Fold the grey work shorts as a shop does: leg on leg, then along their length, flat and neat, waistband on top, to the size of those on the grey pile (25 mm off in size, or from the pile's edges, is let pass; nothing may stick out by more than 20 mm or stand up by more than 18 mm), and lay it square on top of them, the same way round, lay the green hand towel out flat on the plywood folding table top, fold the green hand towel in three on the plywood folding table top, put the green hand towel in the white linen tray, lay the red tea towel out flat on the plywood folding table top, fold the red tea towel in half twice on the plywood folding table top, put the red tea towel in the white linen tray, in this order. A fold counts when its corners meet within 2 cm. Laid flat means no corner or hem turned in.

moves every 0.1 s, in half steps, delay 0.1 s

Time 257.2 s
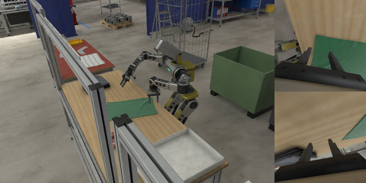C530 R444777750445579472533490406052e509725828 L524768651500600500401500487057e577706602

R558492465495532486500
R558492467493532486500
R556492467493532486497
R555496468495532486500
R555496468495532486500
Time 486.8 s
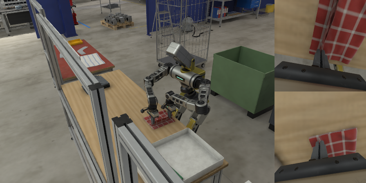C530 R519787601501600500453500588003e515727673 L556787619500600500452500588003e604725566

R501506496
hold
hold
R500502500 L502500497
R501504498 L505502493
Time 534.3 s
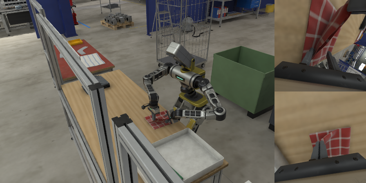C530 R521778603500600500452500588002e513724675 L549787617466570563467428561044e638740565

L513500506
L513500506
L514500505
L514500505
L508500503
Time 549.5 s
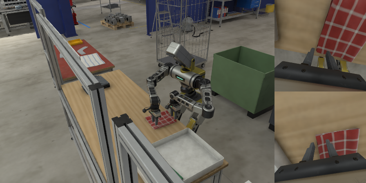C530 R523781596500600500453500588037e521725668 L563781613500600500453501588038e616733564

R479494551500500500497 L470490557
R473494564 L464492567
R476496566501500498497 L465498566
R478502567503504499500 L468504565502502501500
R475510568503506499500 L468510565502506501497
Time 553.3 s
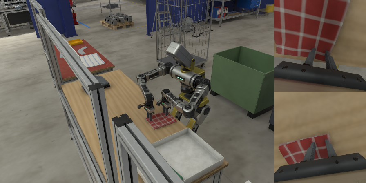C530 R512792625500600500458500591033e499731695 L549793641500600500458500591032e585741579

R500500500 L500500500
hold
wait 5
R501504498 L500504500
R501506498
L500506500
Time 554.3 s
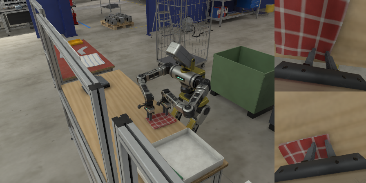C530 R512792625500600500458500591031e499731695 L549793641500600500458500591032e585742579

R500506500498500499496 L500506500500500500494
R501506498 L501506498
R501506496501500498496 L501506496500500500496
R502506494 L502506494
R503508495498500499495 L505508493501500498496
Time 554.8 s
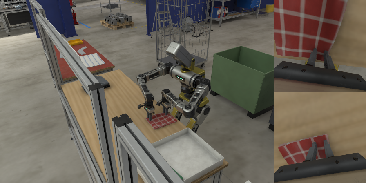C530 R512793625500600500458500591024e499731695 L549793641499600500459500591023e585742579

R502506497
R502506494500500500496 L502506494498500499494
L503506492
R503508495498498499496 L505508493498500499496
R502506497 L503508495
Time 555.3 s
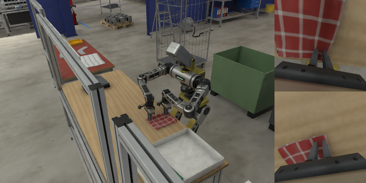C530 R513793623499600501458499591016e499731694 L549793640499600501459499591016e586742578

R501506496498500499497 L503508495498500499495
R502508494 L503506492
R502508494500500500495 L503508492
R502506494 L506508492498500499495
R503506492 L506506492
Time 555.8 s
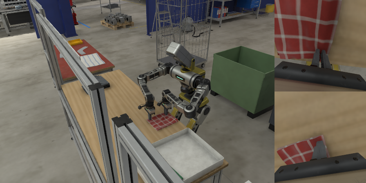C530 R513793623499600500458500591000e500731693 L549793640499600500459499591008e587741577

L505506493
hold
hold
L501508498
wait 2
R500506500500500500512 L503508499501500498510
R498506503 L501506503
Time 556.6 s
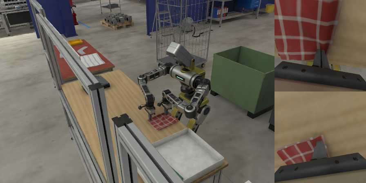C530 R514793622499600500458500591000e500731692 L550793639499600500459500591002e588741577

R495506507501500498513 L498504506500500500506
R494506508 L497504508
R495506507500500500505 L498506506500500500505
R497506505 L499506504
R497506505500500500504 L499504504501500498505
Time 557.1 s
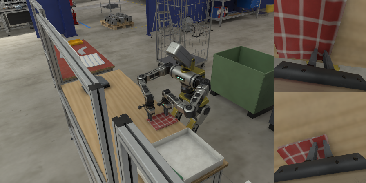C530 R513793623500600500458500591020e500731693 L550793640499600500459500591019e587741578

R497504505 L498504503
R497504505500500500504 L498504503500500500505
R497506505 L498504506
R497504505500500500504 L498504506500500500505
R497504505
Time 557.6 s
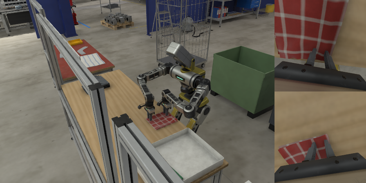C530 R513792624500600500458500591027e499731694 L549793641499600500458500591027e586742578

R497504505 L498504503
hold
hold
hold
R499494502 L500494500
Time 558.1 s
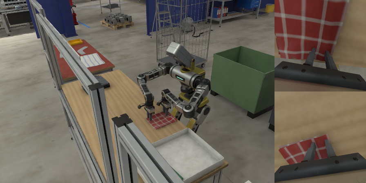C530 R513792624500600500458500591031e499731695 L549793641499600500458500591031e585742579

R499484502 L500484500
R500478500 L500476500
R499478502498500499504 L501476503498498499504
R497484505497498498500 L496484509497496498500
R495492511497496498504 L490492518495494497505
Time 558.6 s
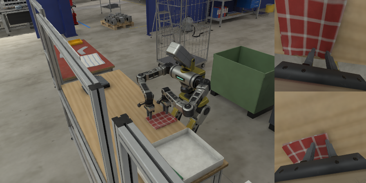C530 R512788625500600499458501591035e498729696 L549788642500600499458501591036e584739579

R494498513497494498500 L491496523495494497500
R493500514497494498500 L493500522497494498500
R495508514498496496500 L493508517498496499500
R496512509497496498500 L495512511498498499500
R498510503498498499500 L497510505498498499500
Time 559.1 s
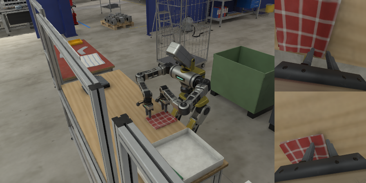C530 R511788628502600496454504589038e496730701 L547788647502600496454504588039e578739584

R499504502
hold
hold
R499502502 L499500502
R499504502 L499502502
R499506502 L499506502499500502500
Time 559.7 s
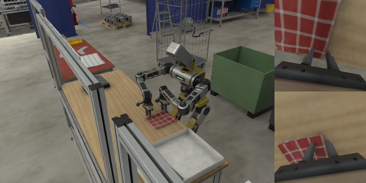C530 R510789629503600496453505588038e495730702 L546789647503600496453505588039e577740585

R499506502 L499506502
R499506502 L499506502
R500506500499498502500 L499506502
R500506500 L499506502
R500506500 L500506500
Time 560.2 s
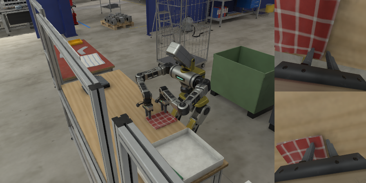C530 R510791629502600495452505588038e495731702 L546791648502600495453505588039e576740586

R500506500 L500506500
R500506500 L500506500
R500506500 L500506500
R500506500 L500506500
R500506500 L500506500
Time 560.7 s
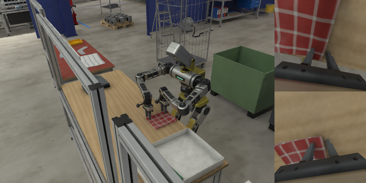C530 R510793629502600495452505588038e495732703 L546792648502600495453505588039e577741586

R500508500 L500508500
R500508500 L501508498
R500508500 L501508498
R500500500 L500500500
hold
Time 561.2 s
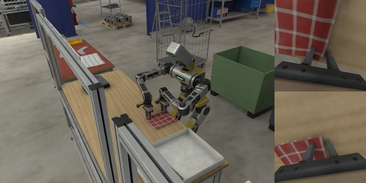C530 R510793629502600495452506588038e496732703 L546793648502600495453506588039e577742586

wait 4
R500502500
R500504500 L501504498
R500506500 L501506498
hold
R500506500500500500497 L499506497500500500497
R501508498
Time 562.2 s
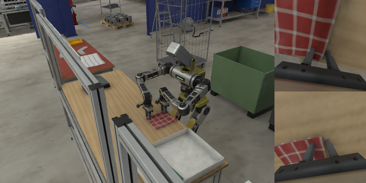C530 R510793629502600495452506588038e496732703 L546793648502600495453505588038e577741586

R501508498503500499497 L502506497502500501496
R502508497
R501508498502500501496 L502506497500500500495
R502508497500500500500 L502506494
R501508498500500500494 L502506497500500500497
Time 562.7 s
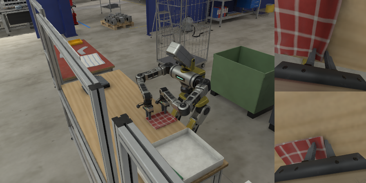C530 R511793628502600495452506588029e496732702 L546793647502600495453505588027e577741585

R502508497 L502506497
R501508498503500499497 L501506496502500501495
R501510498 L502506494
R501508498502500501495 L503508495501500498496
R502508497
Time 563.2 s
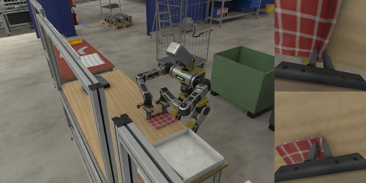C530 R511793627503600495452506588020e496733701 L547793646501600495453505588019e578741584

R502510497502500501495 L502506497500500500494
L503506495
R502508497501500498494 L502508494500500500495
R502508497 L502506494
R503508495500500500494 L503506492500500500494
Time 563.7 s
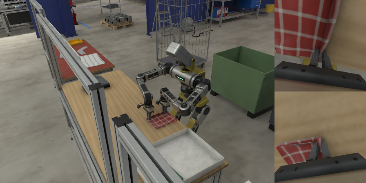C530 R512793627502600495452506588012e497733700 L547793645502600495453505588013e579741584

R505510493500500500494 L506508492
R505508493500500500494 L506508492
hold
L502506497
R501508498
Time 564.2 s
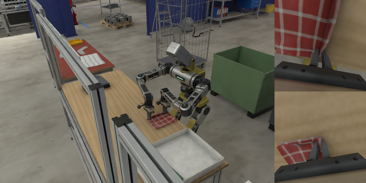C530 R512793625502600495452506588011e497733699 L548793644501600495453505588012e580741583

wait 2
R503490495504500501500 L505490493503500499500
R505474489508500503500 L506472487504500501500
R509464484508500503500 L507462486506500502500
R509460484507500505500 L507462486506500502500
R507462483 L509464484
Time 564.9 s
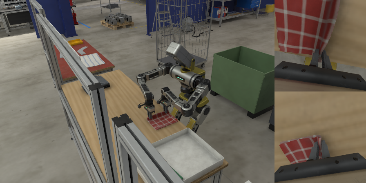C530 R514789623501600499452502588011e499730695 L549788642501600498453502588011e583739580

R509464480 L511466481
R511466476 L511466476
R514468476 L513468475
R515470474 L513470475
R514470473 L513470475
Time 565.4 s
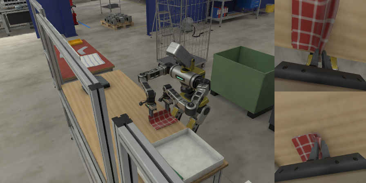C530 R517779618500600501452499588011e502724688 L552778636500600500453500588011e588733575

R514472473 L514470473
R514472473 L514470473e528472480
R514470473 L514470473e531460480
R514470473 L514470473e527466485
R514472473 L514472473e530478484
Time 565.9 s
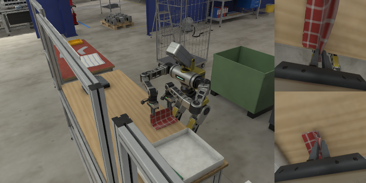C530 R520770610500600501452499588011e507720681 L556770629500600500453500588011e595726570

R514472473 L514472473
R515470471 L514470473
R515474471 L515474471
R513472470 L515472471
R514470473 L514472473e533474491
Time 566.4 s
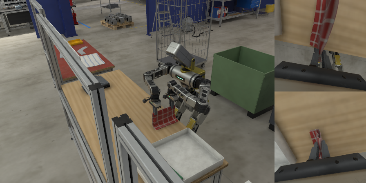C530 R524762602500600501452499588011e515715673 L560762621500600500453500588011e604721566

R511468476 L511468476e533466491
R509466480 L508464481e521468498
R506462485 L505462486e512472501
R500460490 L500460490e505470503
R496458492 L497458493e504464505
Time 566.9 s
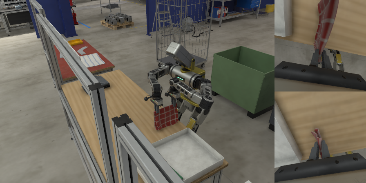C530 R527753596500600501452499588011e524710667 L563752615500600500453500588011e611714565

R496460495 L496462495e502472504
R497476498 L497476498e501482503
Le499492502
R500502500
hold
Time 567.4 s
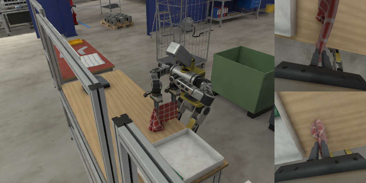C530 R526745595500600500452499588011e528705665 L562745614501600500453500588011e612707565

hold
hold
hold
hold
hold
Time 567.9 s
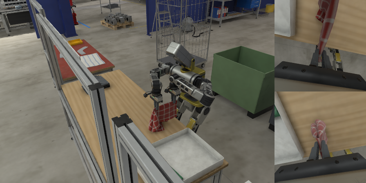C530 R526745595500600501452499588011e528706665 L562745614500600500453500588011e612708565

hold
hold
hold
hold
hold
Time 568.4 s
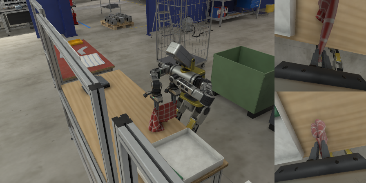C530 R526745595500600501452499588011e528706665 L562745614500600500453500588011e612708565

hold
hold
hold
hold
hold
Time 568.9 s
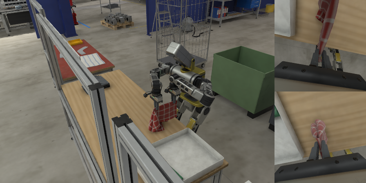C530 R526745595500600501452499588011e528706665 L562745614500600500453500588011e612708565

hold
R495512504 L493516503
R489526509 L488530507
R485534511 L486536510500498500500
R487532513 L487534513
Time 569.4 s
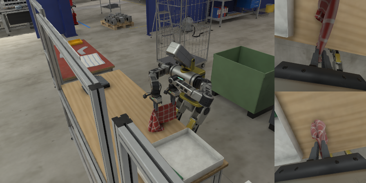C530 R525749596500600501452499588011e526707667 L560749615501600500453501588011e610709565

R488532514 L488534514
R487532515 L488534514
R487532515 L487532515
R486530517 L486530517
R488530518 L486530517
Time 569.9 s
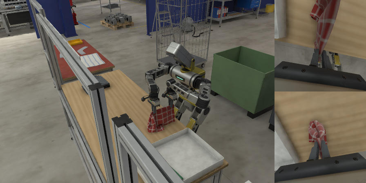C530 R521758600500600501452499588011e518712671 L557758619501600500452500588011e605713566

R488530518 L486530517
R486532520 L486530520
R486530520 L485530521
R486530520 L485530521
R485528521 L486528520
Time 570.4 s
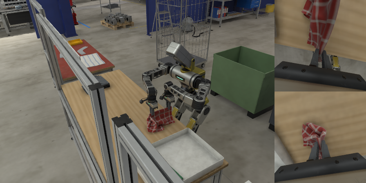C530 R517767606500600500452500588011e511717677 L553767624501600500452501588011e598717568

R487528523 L488528521
R487528523 L487528523
R485528521 L485528521
R487528523 L487528523
R487528523 L486526524
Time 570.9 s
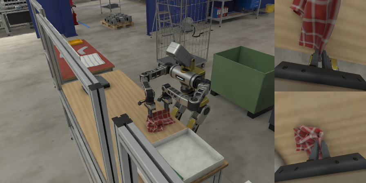C530 R513775612500600500452499588011e506721683 L549775630501600500452500588011e591721572

R486526524 L486526524
R486526524 L486526524
R486526524 L486526524
R486526524 L487526523
R486526524 L487528523e479510517
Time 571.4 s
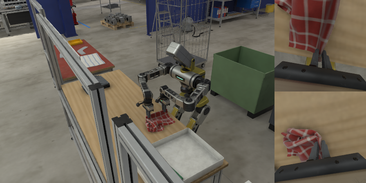C530 R510781618500600500452500588011e501725689 L545781636500600500452500588011e584725576

R489528524 L486528524e480510515
R489528524 L487528525e479510517
R487528525 L487526523e480514518
R487526523 L488524521
R492514512 L494516513
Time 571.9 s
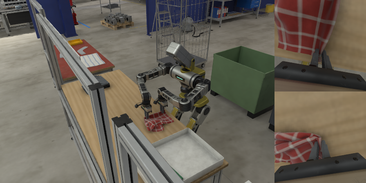C530 R506790625500600500452499588011e498729696 L541790644501600500452500588011e578729581

R498504503 L498506503
R500500500
hold
hold
R499500502498502499517 L499500502500500500516
R496500509 L496498509500502500500
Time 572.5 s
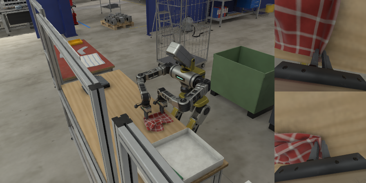C530 R506791626500600500452500588011e497730697 L541791645500600500452500588017e577730583

R492496519500500500516 L492496519502502501507
R494484513500500500500 L493484514
R497470505 L497470505
R500462500 L500460500
R500458500 L501458498
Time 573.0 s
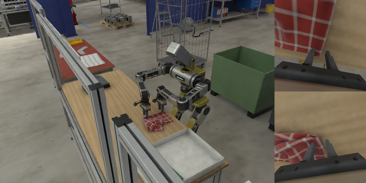C530 R504786629500600500453500588035e496728701 L539786647500600501453499588034e575729584

R501456498 L502458494
R502456497500500500503 L505460489500500500503
R506466492 L512468482
R508474488 L518476471
R509480487 L522482464
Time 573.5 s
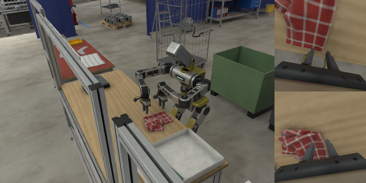C530 R505776628500600500453500588038e496723700 L541776644500600501453499588037e577723582

R507482486 L522486461
R507484486 L520490463
R509488487 L522490464
R509490487 L523490463
R509490487 L523492460
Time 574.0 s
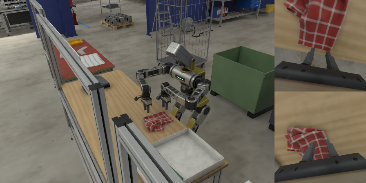C530 R507771624500600500453500588038e497720696 L548772634499600501453499588037e587721574

R509490487 L523494460
R510492485 L523494463498500499503
R510492485 L523496463
R509492487 L523496463
R509494487 L523496463
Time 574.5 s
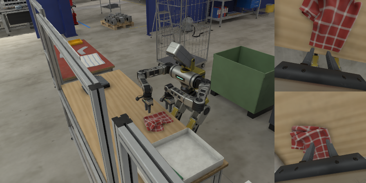C530 R510769620500600500453500588038e500719692 L554771623500600500453500588040e599721568

R509494487 L522496464
R506496492 L513498477
hold
hold
hold
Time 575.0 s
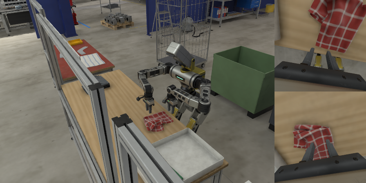C530 R512768618500600500453500588038e501718689 L558770617500600500453500588040e608721565

hold
R494496530500488500503 L501504491505500503500
R488492560500478500500 L502506482511500505500
R487488569500474500500 L504504481513500506500
R490490568501474498500 L504504481513500506500
R489492570501474498500 L504506483513500506500
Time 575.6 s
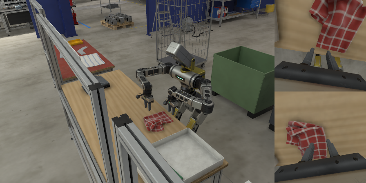C530 R510766628500600499441500581041e496718699 L558771614497600507453493588040e614722563

R489492570501474498500 L502508482512500508497
R489492570500472500503 L502508482512500508500
R490494571500472500500 L501508484513500506500
R490496571503472499500 L502508487513500506500
R491496569503472499500 L502510487513500506500
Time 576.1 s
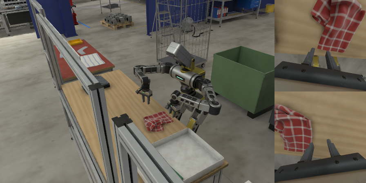C530 R507764648500600499422501563044e491718718 L559773609490598519454479586037e626725562

R491496569500472500500 L502510487513500506500
R490498571500472500500 L501510488513500506500
R491498569501472498500 L498510492514500507500
R491498569501472498503 L497510493513500509500
R491500569502470501500 L496512495512500508500
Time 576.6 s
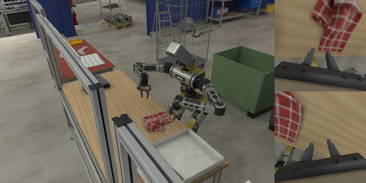C530 R504763667500600499408501540044e491719738 L559776606484594531456465583037e635727563

R493500570502468501500 L495512497513500506500
R493502570500466500500 L495514497513500506500
R493504570501464498500 L497514498511500505500
R493504570501464498500 L497514498511500505500
R494506569500464500500 L494514498511500505500
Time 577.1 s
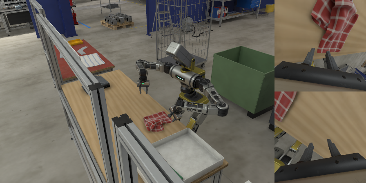C530 R502763687500600500400500509047e496720758 L558779605478588542458453578037e640729564

R495508567500464500500 L494516498510500507500
R495508567500464500503 L496518499512500508500
R495510567500464500500 L496518499513500506500
R495512567502464501500 L496518499511498505500
R496512565503462499500 L494518501511500505500
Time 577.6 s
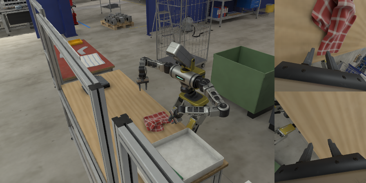C530 R501766706500600499403500474050e508721777 L556784605473581551462442572037e642732564

R497512561501466498500 L496516499510500507500
R498508538500480500500 L497510501
R501502513 L500504500502500501500
hold
hold
